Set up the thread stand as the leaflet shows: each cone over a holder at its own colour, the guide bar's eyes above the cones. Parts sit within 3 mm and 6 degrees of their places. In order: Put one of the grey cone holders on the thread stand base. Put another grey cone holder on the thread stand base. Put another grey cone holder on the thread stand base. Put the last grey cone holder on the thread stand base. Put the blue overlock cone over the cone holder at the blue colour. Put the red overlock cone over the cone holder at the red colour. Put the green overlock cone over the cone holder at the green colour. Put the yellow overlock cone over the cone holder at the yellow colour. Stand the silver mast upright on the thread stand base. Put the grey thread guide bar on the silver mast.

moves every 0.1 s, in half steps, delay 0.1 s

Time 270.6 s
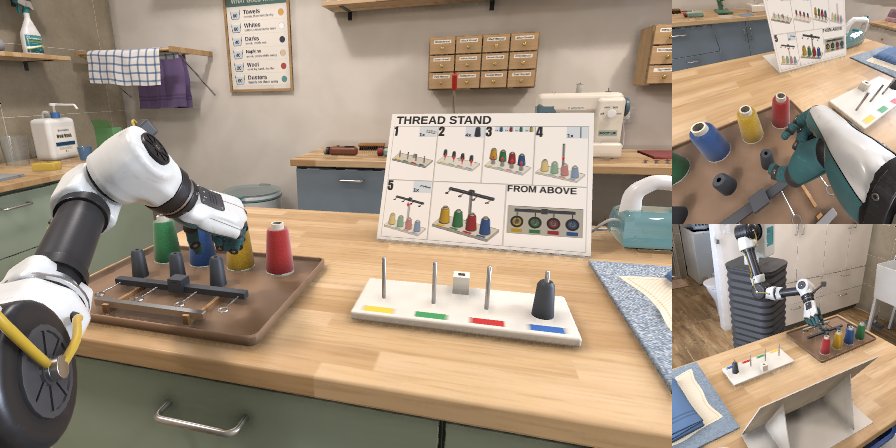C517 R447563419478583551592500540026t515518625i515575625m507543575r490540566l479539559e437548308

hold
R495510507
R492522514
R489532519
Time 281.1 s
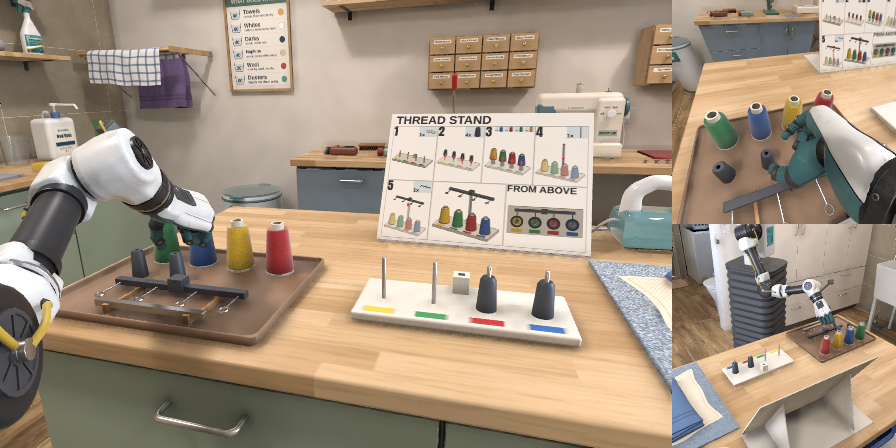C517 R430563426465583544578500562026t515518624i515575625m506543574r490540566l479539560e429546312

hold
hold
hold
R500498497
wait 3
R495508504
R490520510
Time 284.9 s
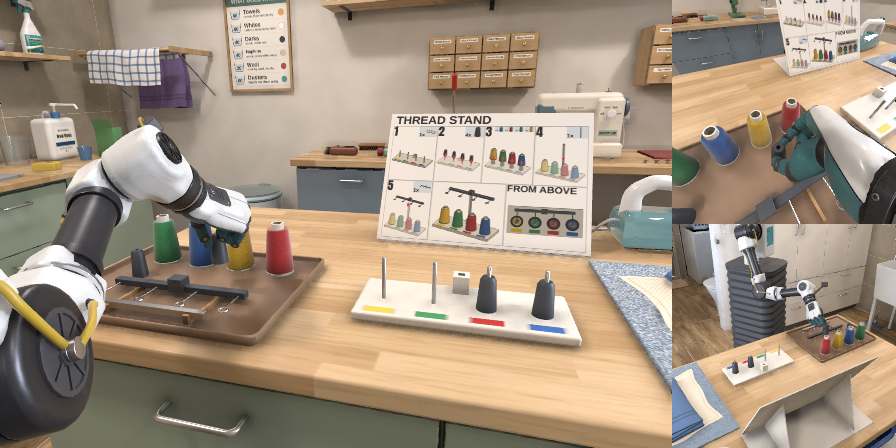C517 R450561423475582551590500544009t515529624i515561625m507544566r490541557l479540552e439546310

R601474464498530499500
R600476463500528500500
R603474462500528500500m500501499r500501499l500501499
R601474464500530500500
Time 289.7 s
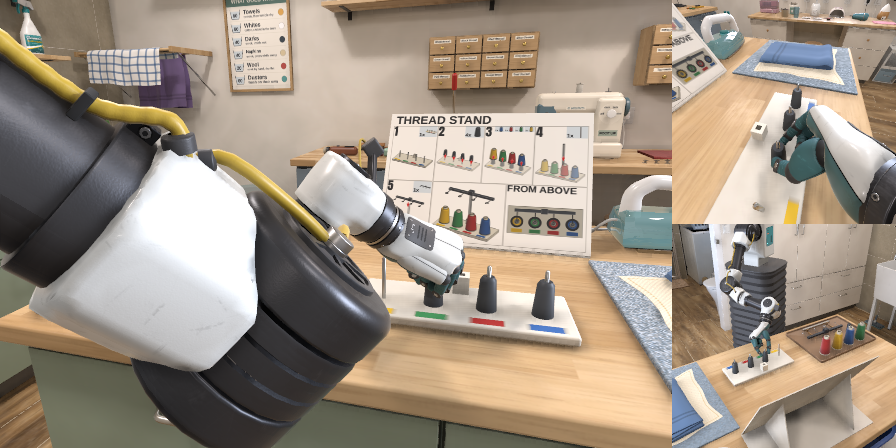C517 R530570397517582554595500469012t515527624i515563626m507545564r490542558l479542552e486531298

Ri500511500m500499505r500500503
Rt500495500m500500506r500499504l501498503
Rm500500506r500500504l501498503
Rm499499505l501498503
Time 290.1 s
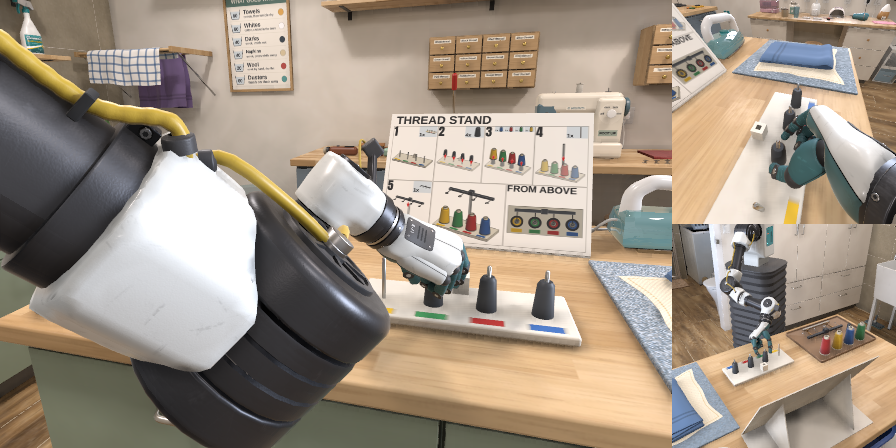C517 R530570397517582554595500469026t515519624i515575626m507544569r490542560l479540554e486531298

Rr500500502l500500502
R496486495r500500502l500500502
R492470484m500500501
R478454475500496500500r500499501l500500502
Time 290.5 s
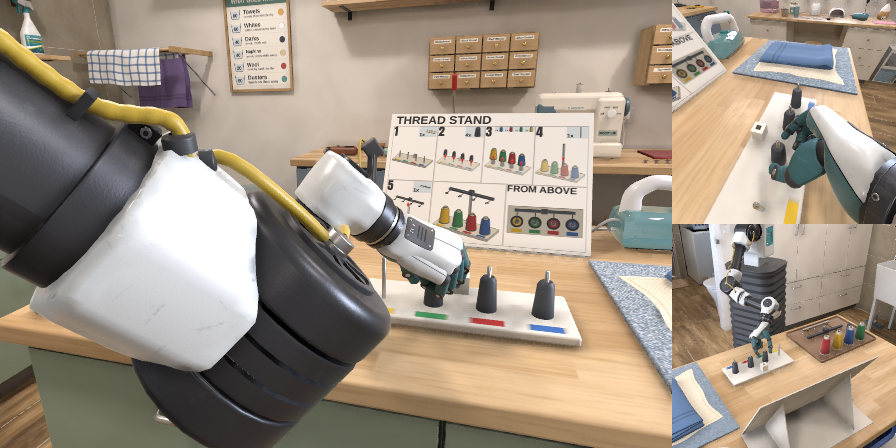C517 R530569396517582554595501469026t515519624i516576625m506543574r490541564l479539558e486531298

R458442473500490500500r500499501
R432448486500480500500
R407466508500470500500r500499501
R394488528499464502500
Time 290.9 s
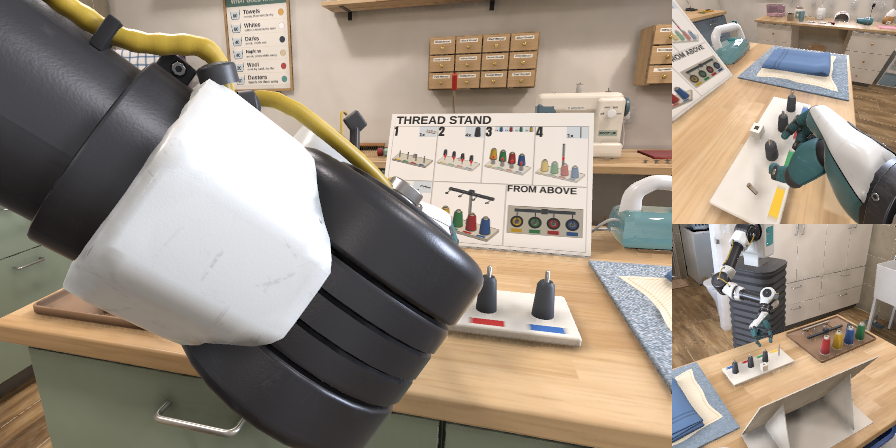C517 R522560392514582556597500476026t515519624i516576625m506543574r490541565l479539559e494525291

R391498541500462500500
R393502544500462500500
R393502544502462501500
R394502543502462501500
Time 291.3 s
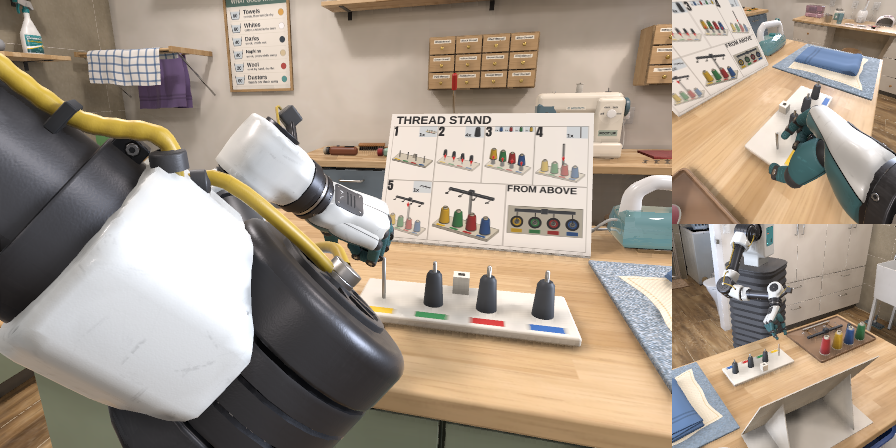C517 R500559399499582557600500501026t515519624i516576625m506543574r490540566l479539559e484534292

R395502541500462500500
R394502543500462500500
R396502544502462501500
R394504543502462501500
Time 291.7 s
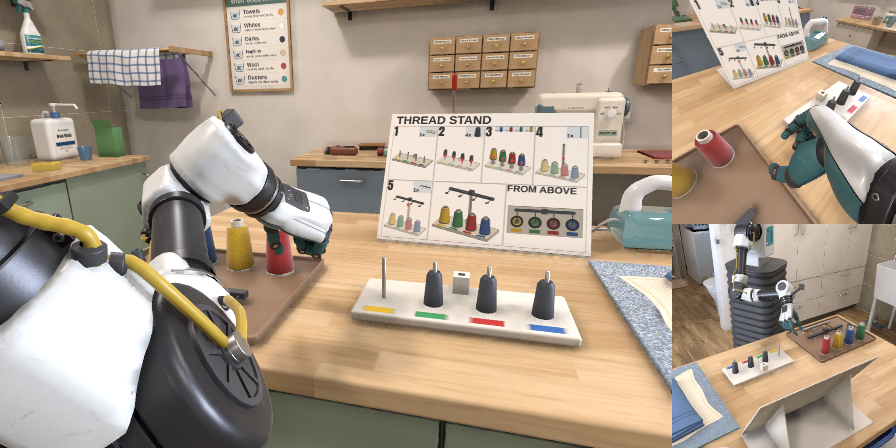C517 R478560408484582555596500528026t515519624i516576625m506543574r490540566l479539559e469543297

R394502543502462501500
R394502543500464500500
R397502542500464500500
R395502541502462501500
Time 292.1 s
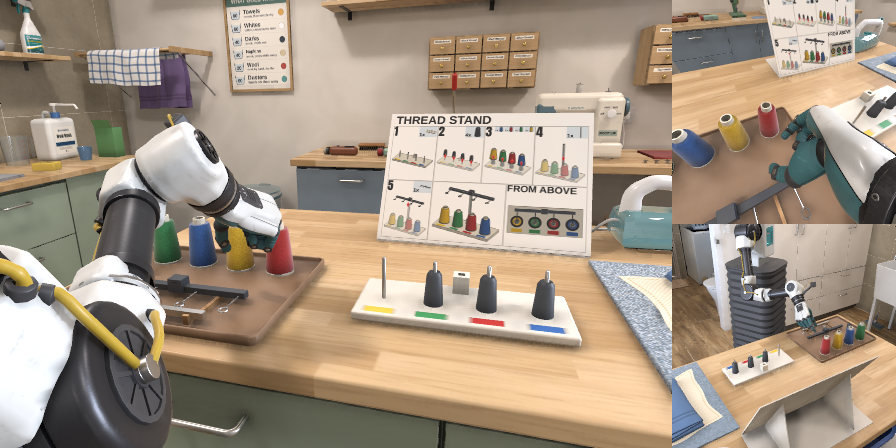C517 R456561417470582549585501552026t515519624i516576625m506543574r490540566l479539559e453547303

R394500543502462501500
R394500543502462501500
R394500543500462500500
R401502540500464500500
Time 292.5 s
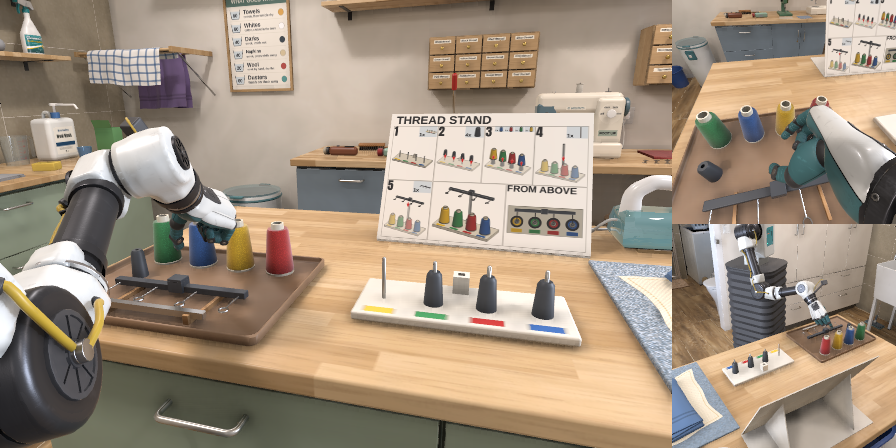C517 R434562426458582539569501573026t515519624i516576625m506543574r490540566l479539559e439546311

R411500535502470501500
R433500526502476501500
R454498517502484501500
R473496508500490500500
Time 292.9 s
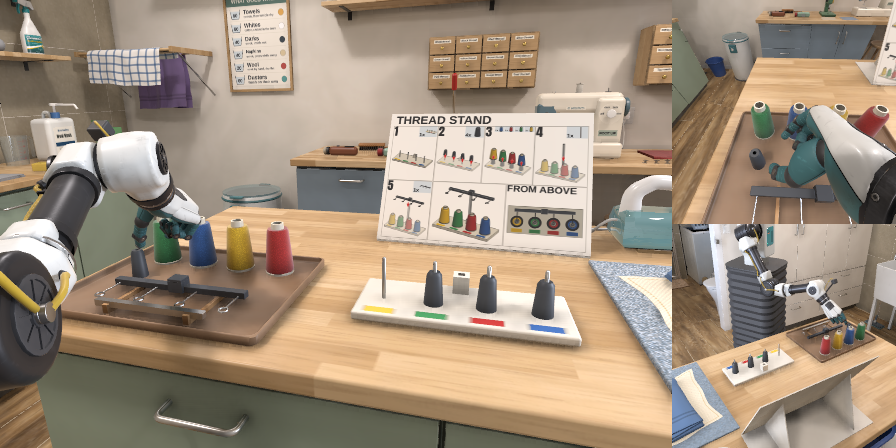C517 R416563433450582529551501586026t515519624i516576625m506543574r490540566l479539559e429542319

R486496502
hold
hold
hold
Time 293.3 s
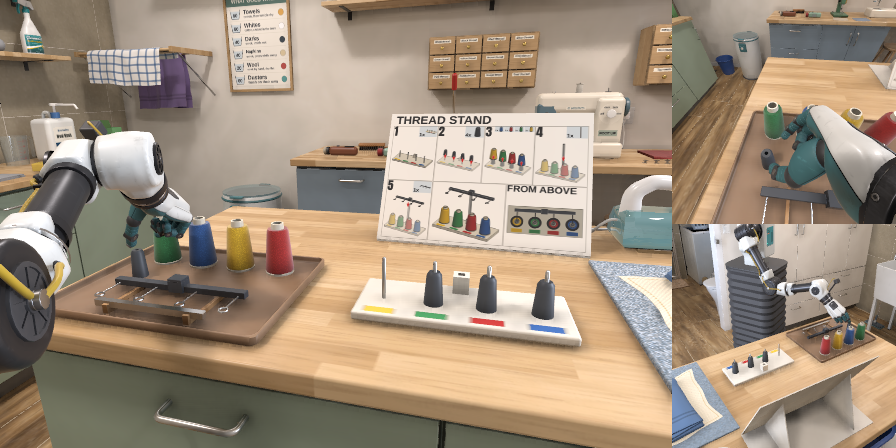C517 R412563434449582527547501588026t515519624i516576625m506543574r490540566l479539559e428541320

hold
hold
R501496496
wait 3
R492508501
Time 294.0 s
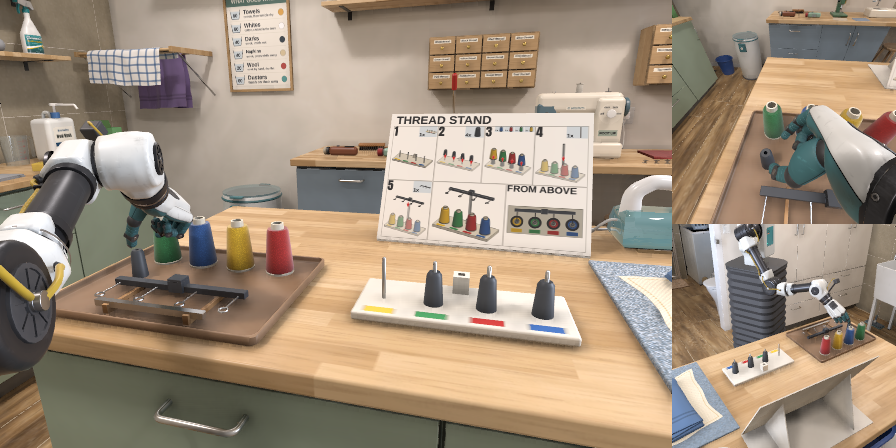C517 R413563434449582527547501588026t515519624i516576625m506543574r490540566l479539559e428541320

R484520506501500498500
R477530508
R476532510
R477528508
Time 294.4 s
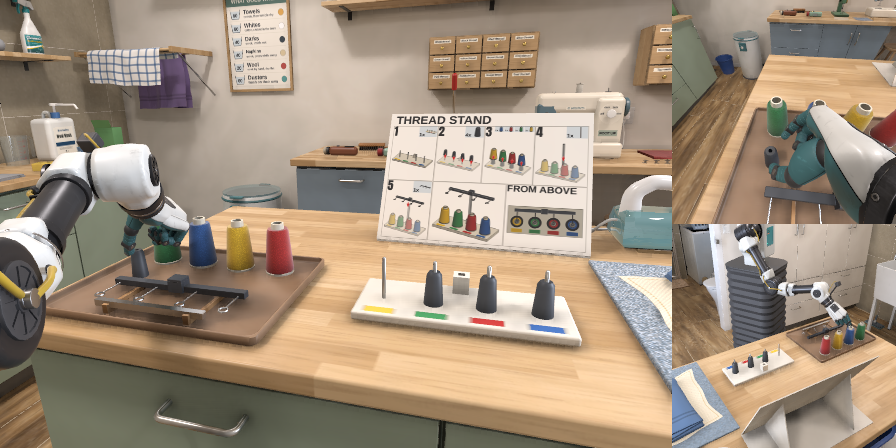C517 R410568436449582527547500588026t515519624i516576625m506543574r490540566l479539559e426541321

R484520506
R490508500
hold
hold
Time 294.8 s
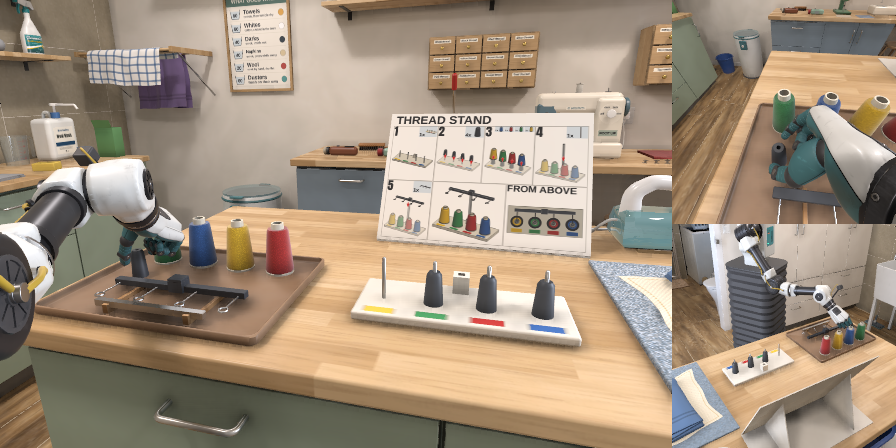C517 R407572437449582527547500588026t515519624i516576625m506543574r490540566l479539559e423540322

R500498497
hold
Rt500505500i500495500
hold
Ri500495500
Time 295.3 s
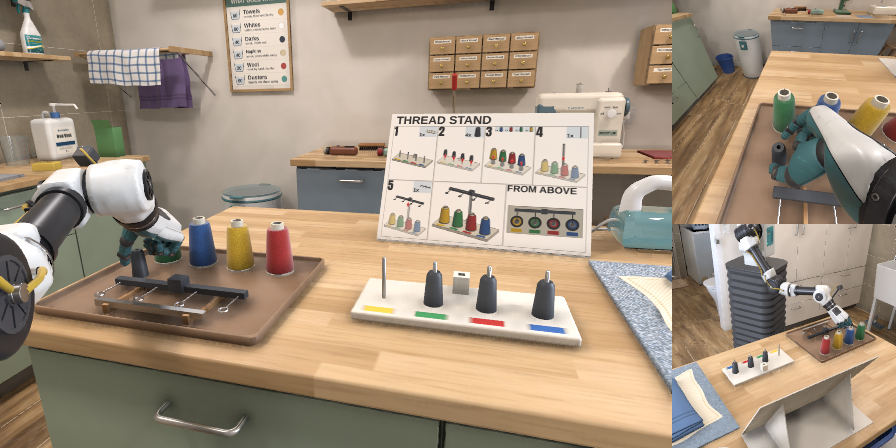C517 R407572437449582527547500588024t515520624i516575626m506543574r490540566l479539559e423540321

Rt500503500i499495500
Rt500503500i499495500
Rt500503500i500494500
Rt500504500i500494500
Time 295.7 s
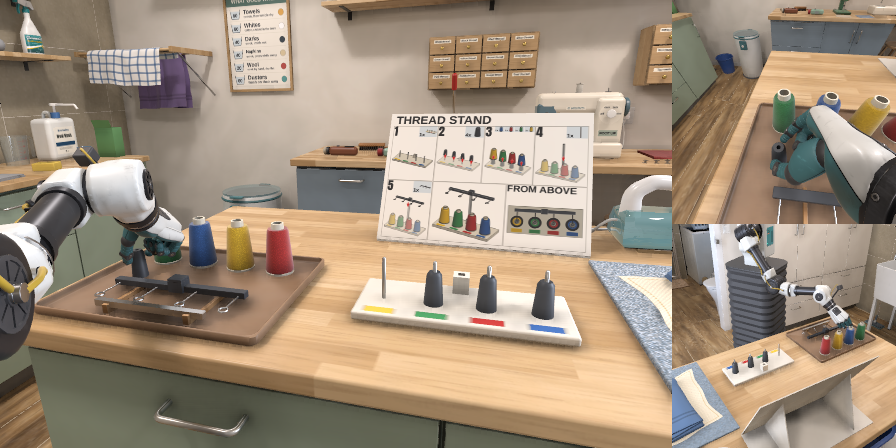C517 R407572437449582527547500588016t515525624i515568626m506543574r490540566l479539559e423540321

Rt500504500i501494500
Rt500504500i501494500
Rt500501500i500497499
Rt500506498i500493497m500500499r500500499l500500499
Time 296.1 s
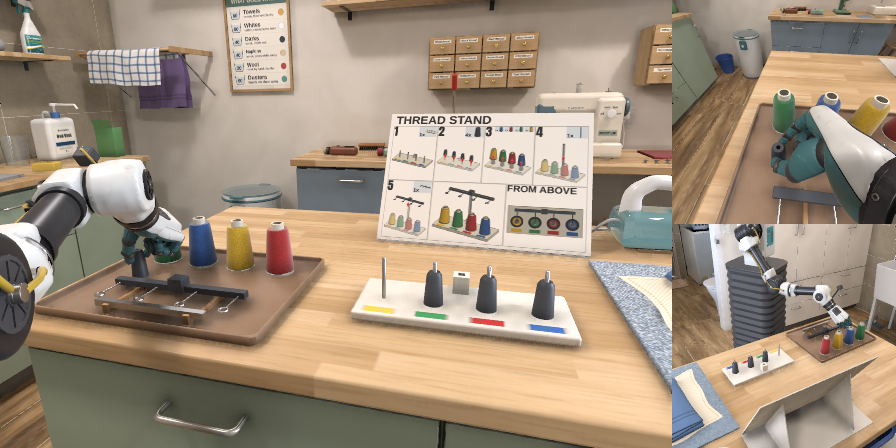C517 R407572437449582527547500588010t515528624i516563626m506543574r490540566l479539559e423540321

Rt501512497i502488496m500500497r500500497l501500497
Rt501515496i502486496
Ri502487496m500500497r500500497l501501497
R500486497t501515496i502486495m500500497r500500497l501500497
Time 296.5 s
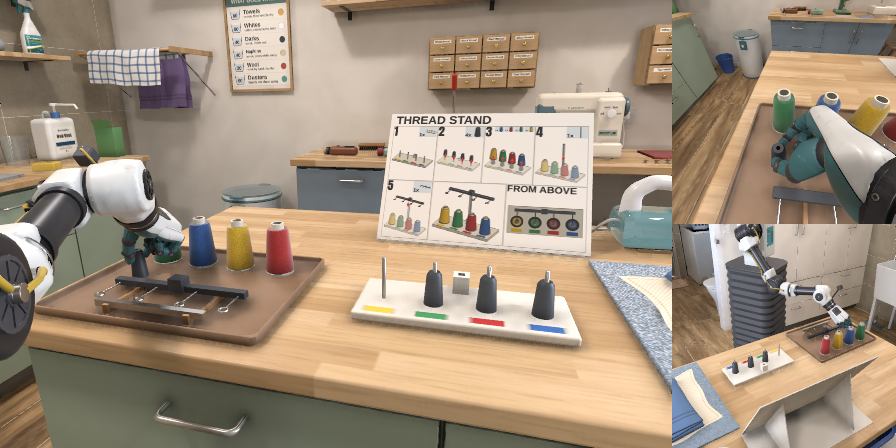C517 R407572437449582527547500588009t515528624i516561625m506543572r490540564l479539557e423540321

R503468495502502501500m500500497r500500497l500500498
R525456488502508501500m500500497r500500497l500500498
R553458476500518500500
R579464468501528498500t502515496i502487496m500500497r500501497l500501498
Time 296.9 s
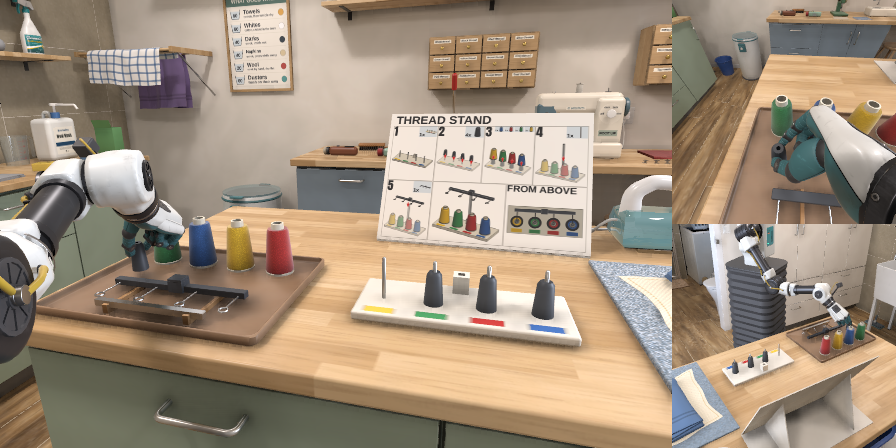C517 R409568436449581529549500587009t515528624i516560625m506544569r491540560l479539554e424540321

R594472464501534498500
R603476462500538500500m500500497
R605478462500538500500m500500497r499501499l500501499
R601478461500536500500
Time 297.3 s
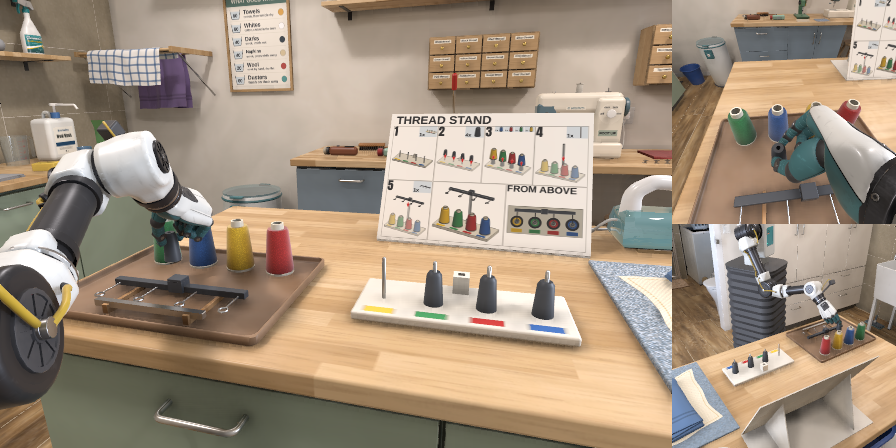C517 R428562430457581540568500574009t515529624i516561626m506544566r491540557l479540552e433545314

R601478461500536500500
R600476463500538500500m500501499r500501499l500501499
R603476462498538499500
R603476462498538499500
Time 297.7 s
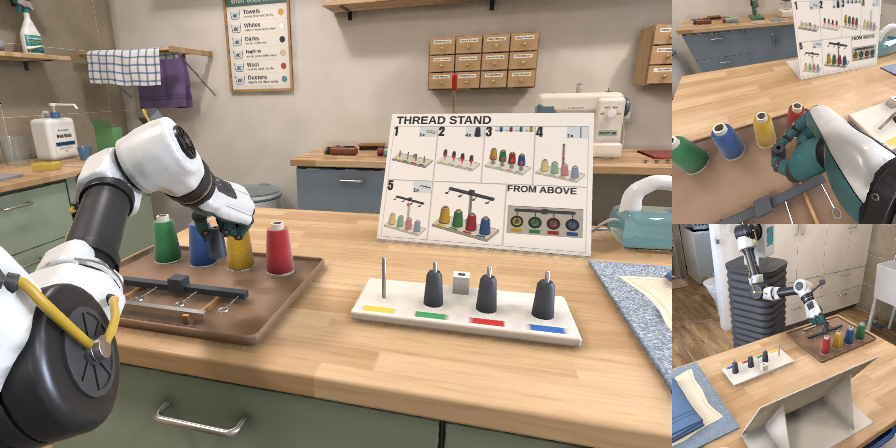C517 R449558423469581549584500554009t515529624i516561626m506544563r490541557l478541551e446546309

R603478462500538500500
R603478462500538500500
R600478463498536499500
R600476463498536499500
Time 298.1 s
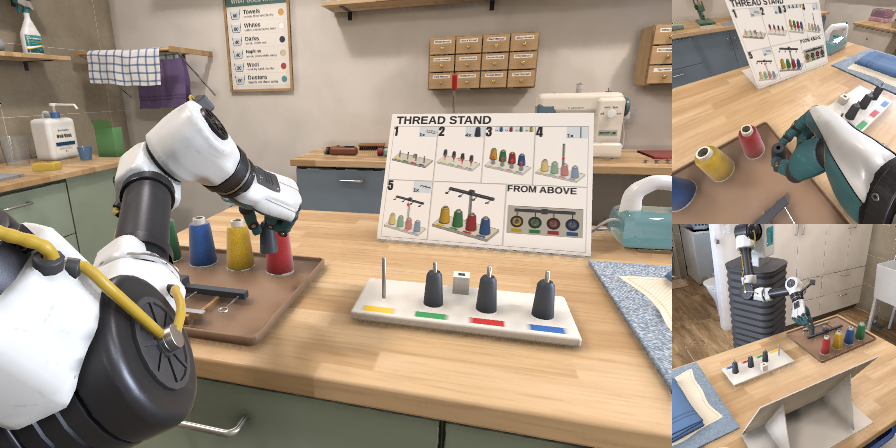C517 R472555416483581556596500529009t515529624i516561626m506545563r490542556l478542551e460544305

R600478463501538498500
R603476462501538498500
R601478464498538499500
R595478466498536499500
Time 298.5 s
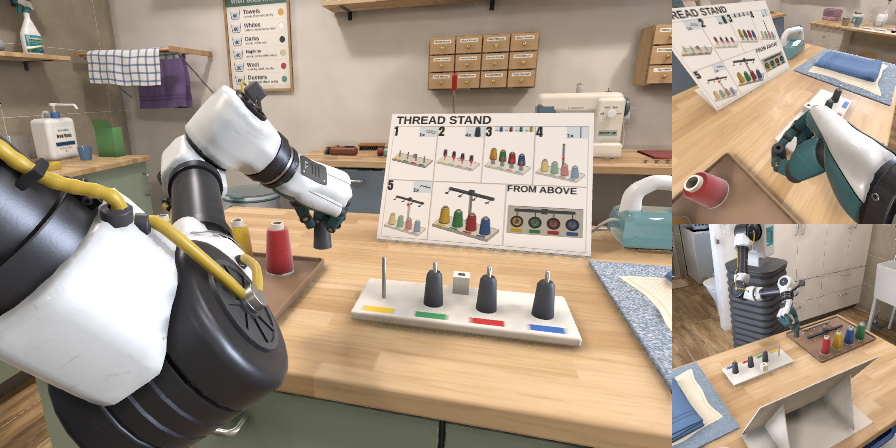C517 R493551409498581558600500504009t515529624i516561626m506545563r490542556l478542551e474538303

R582484470500532500500
R561494477500522500500
R534510487500512500500
R512516494498506499500
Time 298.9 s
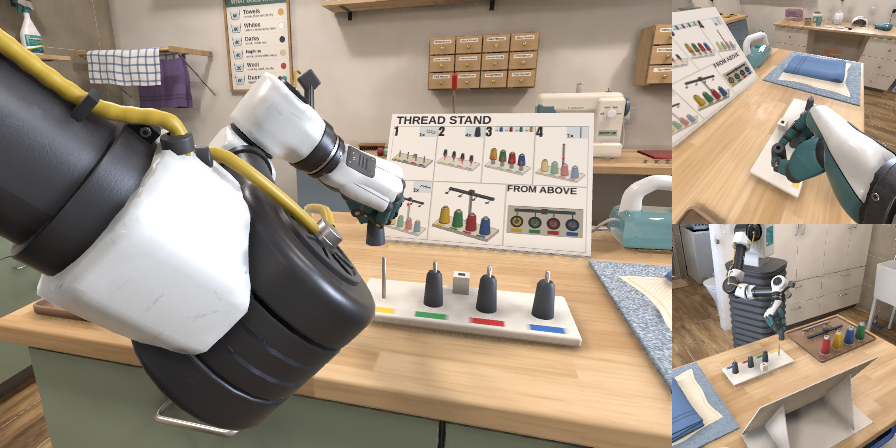C517 R511548403510581557598500482009t515529624i516561626m506545563r490542556l478542551e485530301

hold
R497500500
hold
hold
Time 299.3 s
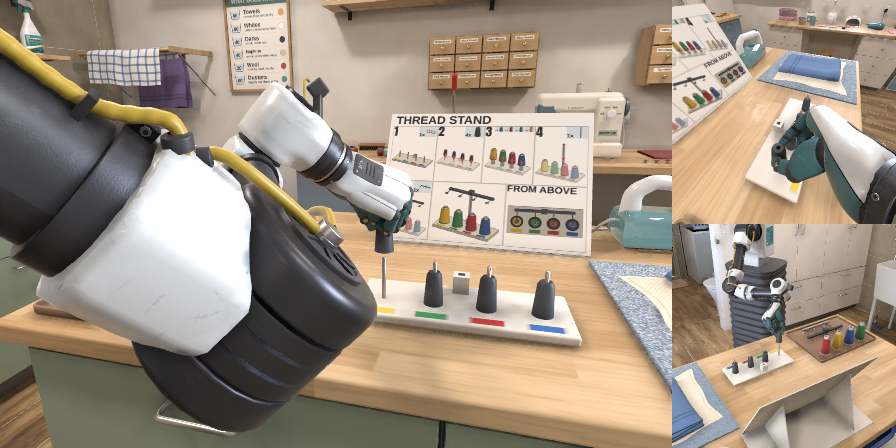C517 R513551402512582557598500480009t515529624i516561626m506545563r490542556l478542551e484531301

hold
hold
R496496499
hold
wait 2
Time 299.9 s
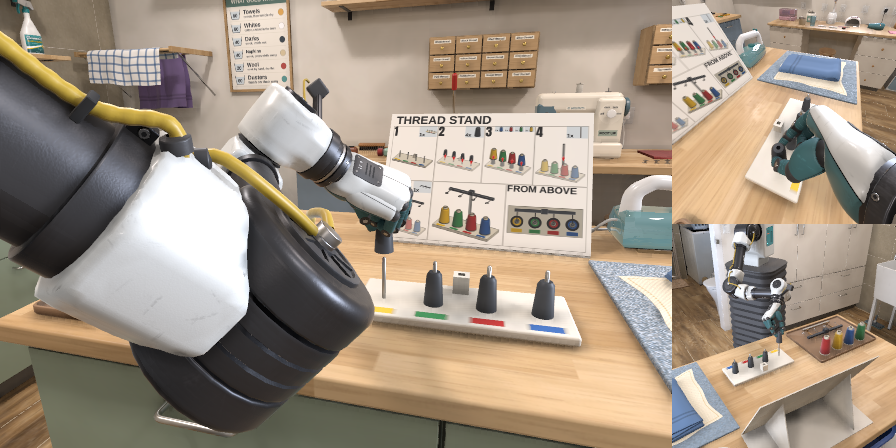C517 R513551402512582556598500480009t515529624i516561626m506545563r490542556l478542551e484531301

R498502499
R498510499
R497516498
R497520498
R498534499
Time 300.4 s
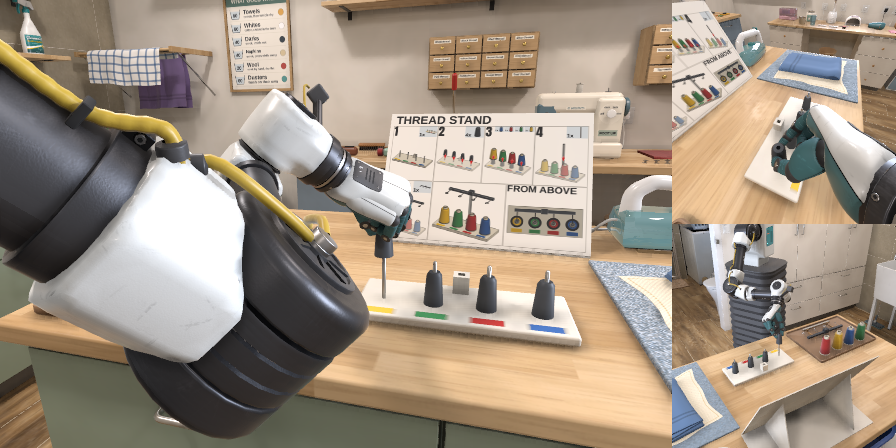C517 R513553402512582556598500480009t515529624i516561626m506545563r490542556l478542551e483532301

R498548499502500501500
R497556498
R498556499
R498544499
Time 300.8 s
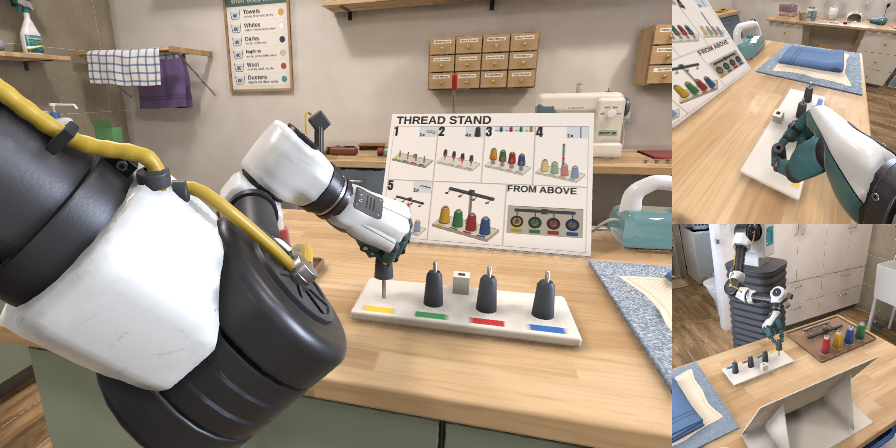C517 R513562402512581557598500480009t515529624i515561626m506545563r490542556l478542551e480535300

R497530498
R497512498
hold
hold
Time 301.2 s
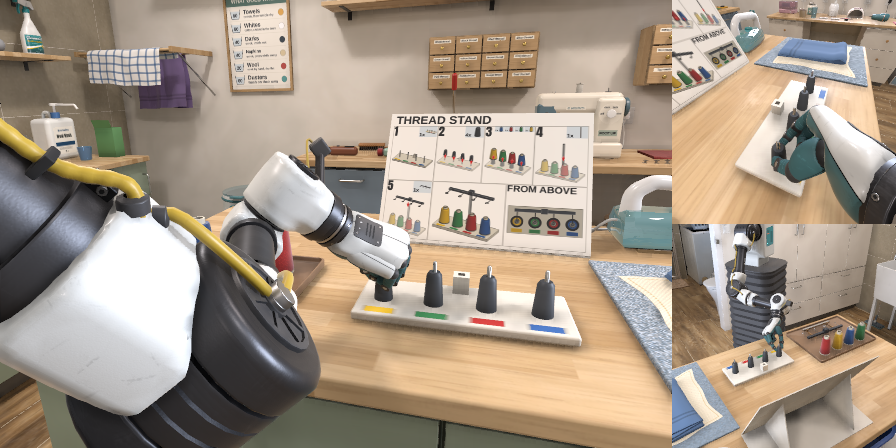C517 R513570402512581557598500480009t515529624i515561626m506545563r490542556l478542551e477537299

Rt502510497i502489496r500501500
Rt501504499i501496499
Rt500499500i500501500r500499500
Rt499497500i499503500r500499500
Rt499495500i499505500
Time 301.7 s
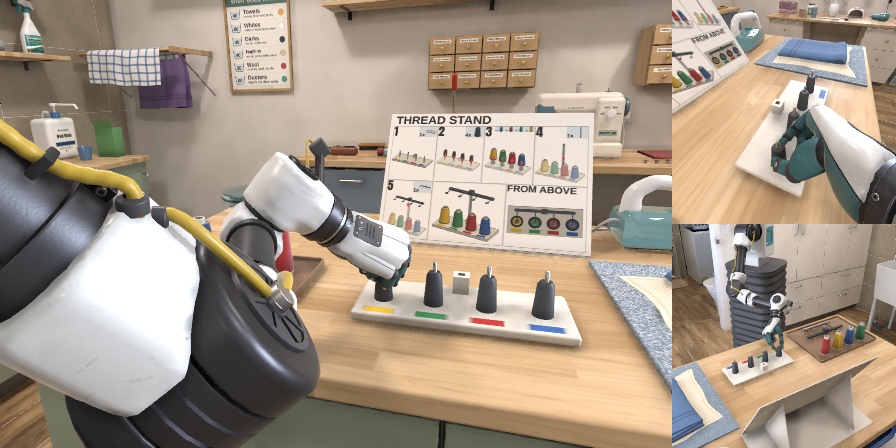C517 R513570402511581557598500480011t516528624i516563626m506545563r490542556l478542551e477537299

Rt500487500i500514499m500499505r500500503l500498504
Rt500492500i500512500m500499504r500499503l500499503
Ri500507500m500499508r500499507l501498506
Ri500501500m500500506l501500503
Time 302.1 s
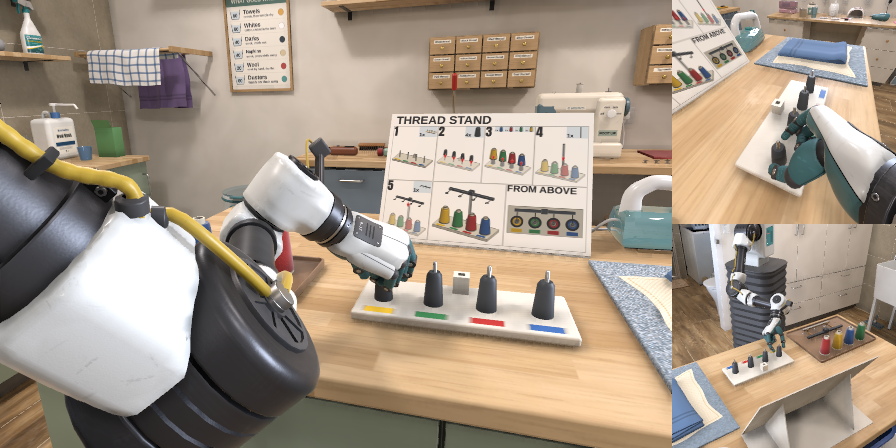C517 R513570402511581557598500480027t515518624i515576625m506544567r490541559l478540554e477537299

Ri500499500m500500506l500500503
R498494496r500500502l500500502
R496480488r500500502
R488462479r500500502
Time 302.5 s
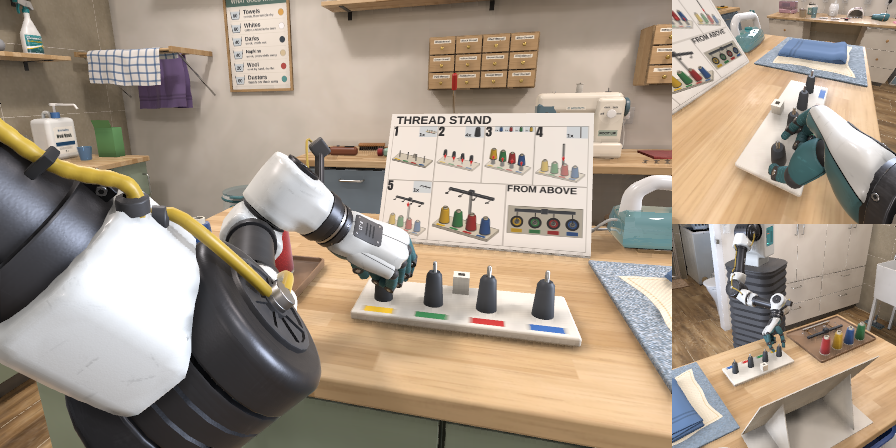C517 R512569402511581557598500480027t515518624i515575626m506543574r490540564l478540558e477537299

R469444478500494500500l500500501
R446436486500490500500
R423448512500486500500
R406470539500482500500l501499501
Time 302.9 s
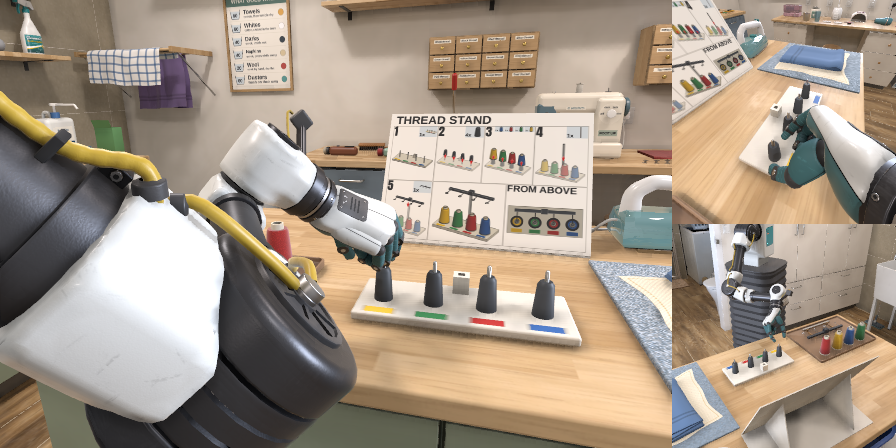C517 R505559398509581558599500484027t515518624i515575626m506543574r490540566l478540559e481536295

R400486559500480500500
R399492563500478500500
R399492563500478500500
R401492560501478498500
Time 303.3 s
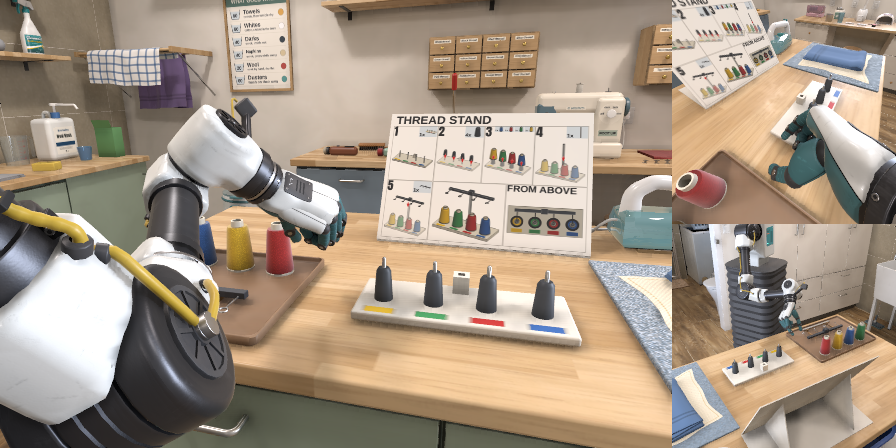C517 R485556410501581558600500498027t515518624i515575626m506543574r490540566l479539560e464542304

R400490562501478498500
R403490561502480501500
R403490561502480501500
R403492559502480501500
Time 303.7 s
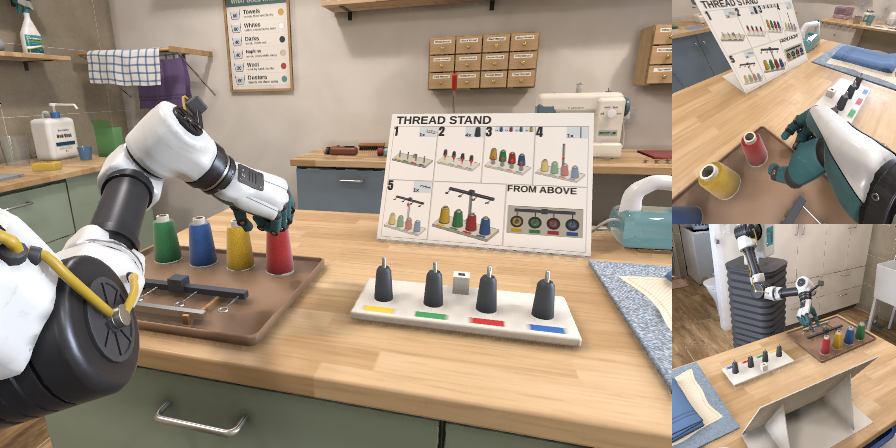C517 R465555423492581558599500513027t515518624i515575626m506543574r490540566l479539560e446543314

R403492559502478501500
R405490558503480500500
R413490554501482498500
R425492545500484500500
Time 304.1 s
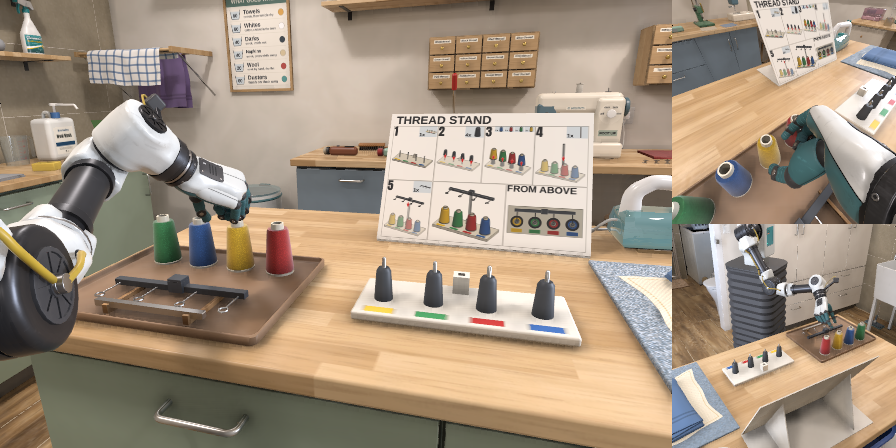C517 R445554436484581557596500527027t515518624i515575626m506543574r490540566l479539560e431539323

R444492531502488501500
R463494521502492501500
R481494509
hold
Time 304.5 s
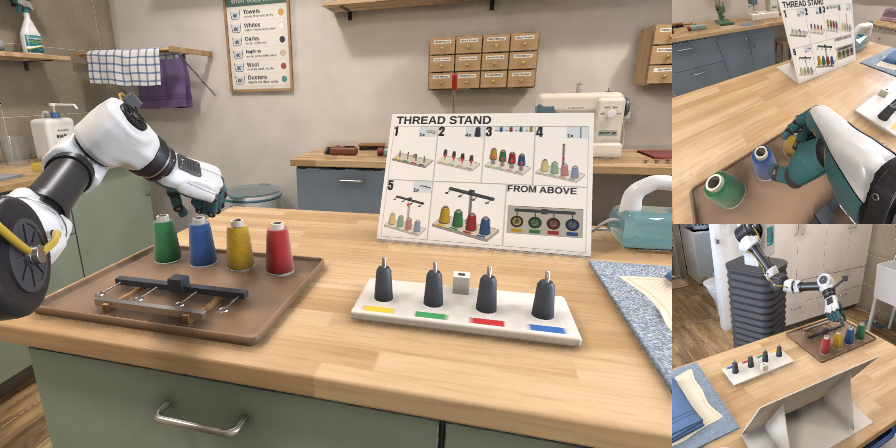C517 R434553442480581555594500534027t515518624i515575626m506543574r490540566l479539560e423534328

hold
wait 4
R501496496
hold
hold
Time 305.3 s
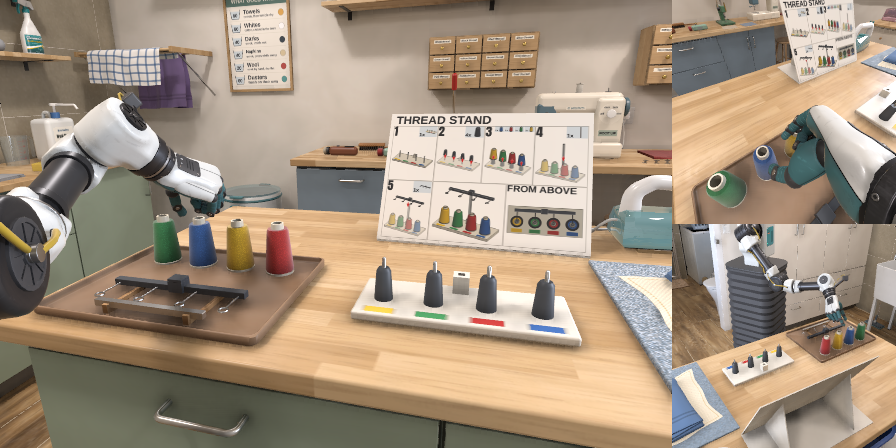C517 R434553442480581555594500534027t515518624i515575626m506543574r490540566l479539560e423534328

hold
R495510507t500492500i500508500
R491524516
R487536525500498500500t500494500
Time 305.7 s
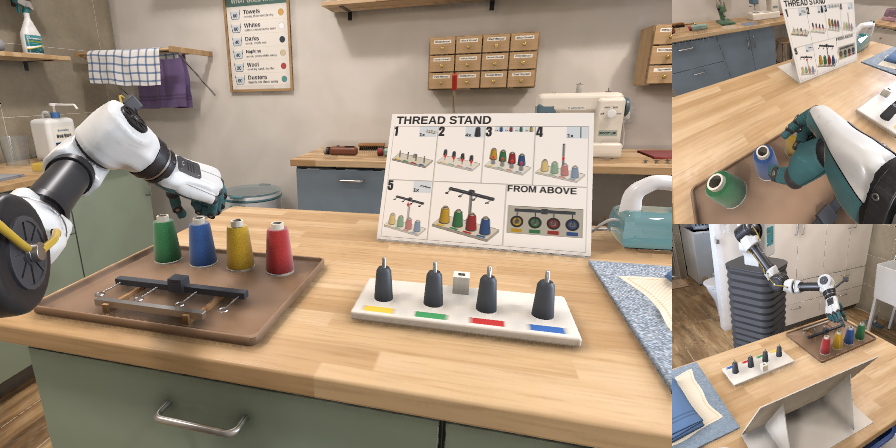C517 R434555443480581555594500535032t515514624i515580626m506543574r490540566l479539560e423534328

R486540530
R488536524
R491524516
R493512507
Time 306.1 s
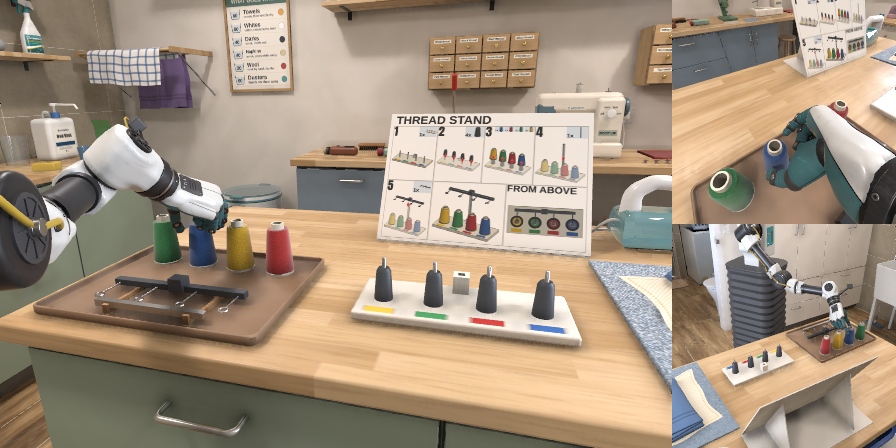C517 R432563449479581555594500535038t515510624i515583626m506543574r490540566l479539560e422530332

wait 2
R500496497
hold
Rt500507500i500495500
hold
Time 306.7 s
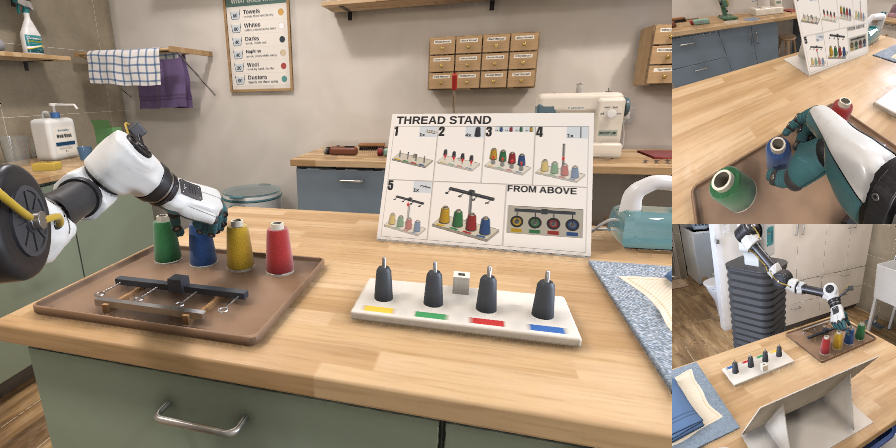C517 R431565450479581555594500535038t515510624i515583626m506543574r490540566l479539560e421529333

hold
Rt500504500i500495500
Rt500503500i500495500
Rt500503500i500495500
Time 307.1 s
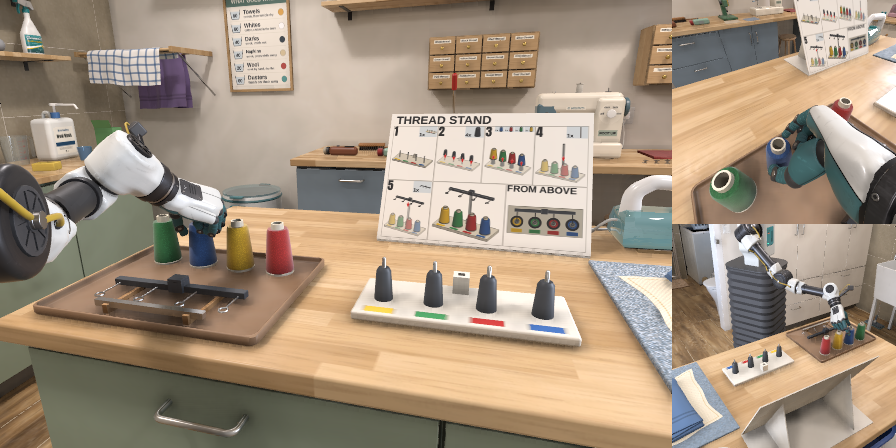C517 R431565450479581555594500535028t515517624i515578626m506543574r490540566l479539560e421529333

Rt500504500i500494500
Rt500504500i500494500
Rt500499500i500497500
Rt500505499i500494499l500500499
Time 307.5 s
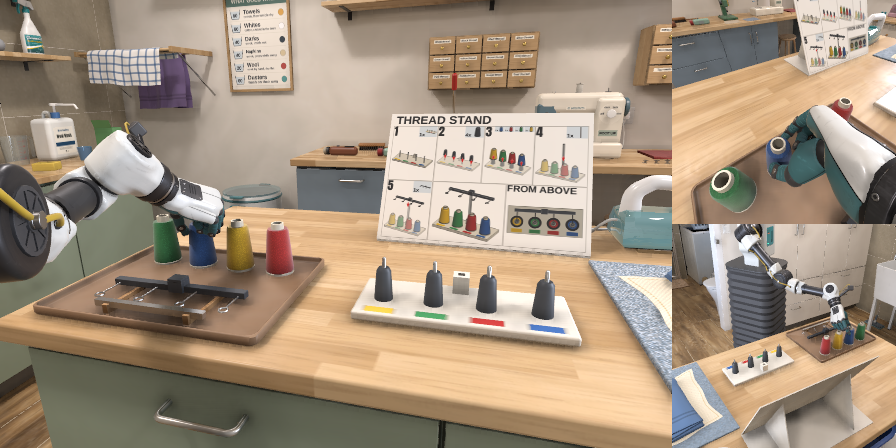C517 R431565450479581555594500535023t515520625i515572626m506543574r490540566l479539560e421529333

Rt501511498i501489497m500500497r500500497l500500498
Rt501516497i501486496l501500497
R498484496i502487497m500500497r500500497
R498464496t501516497i502486497m500500497r500500497l501500497
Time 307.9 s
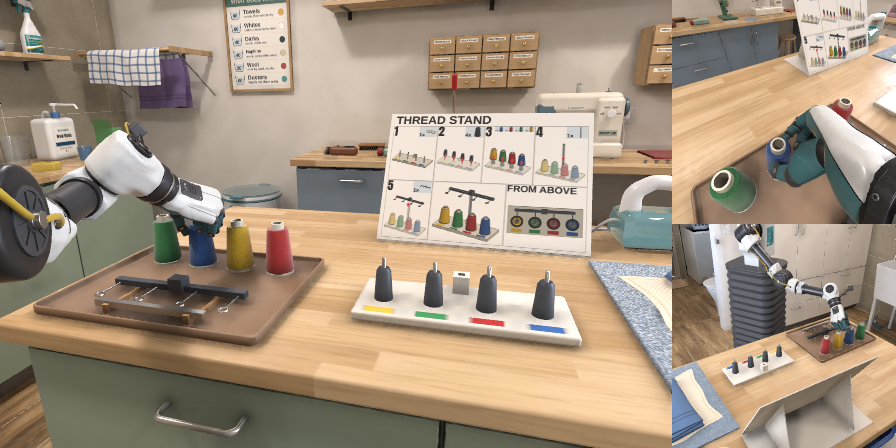C517 R432565450479581555594500535021t515520624i515570625m506544571r490540563l479539557e421529333

R498438499m500500497r500500497
R500414497m500500497r500500497l500500498
R510398492501504498500m500500497r500500497l500500498
R526390484501508498500
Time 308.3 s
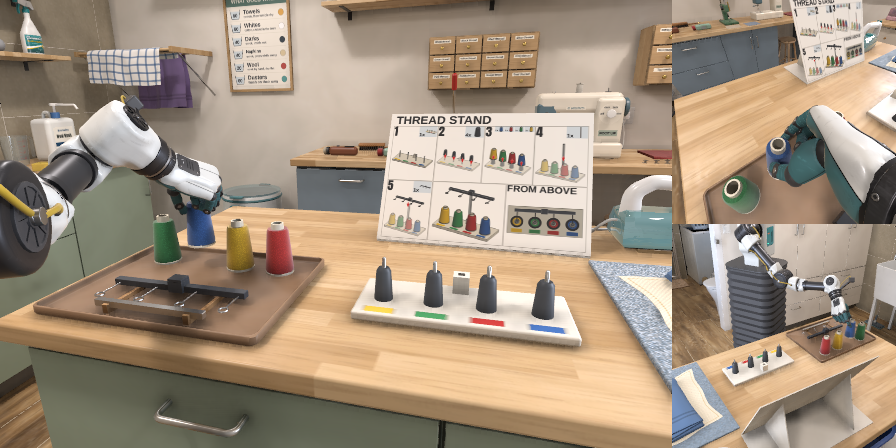C517 R432552449479581555594500535021t515521624i515570625m507544567r491540560l479539555e421528334

R550408471500512500500m500500497r500501498l500501498
R575438460500518500500
R596466450500524500500
R603486448500528500500m500501498r499501499l500501499
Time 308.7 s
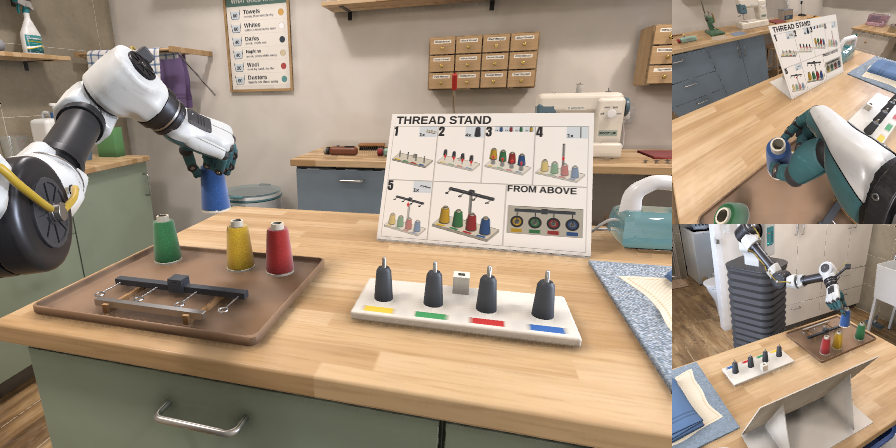C517 R444536444485580557597500525021t515521624i515570625m507544564r491541558l479540552e425528335

R603496448500528500500
R604500446500526500500
R604498446498526499500r500501499l500501499
R602500445498528499500
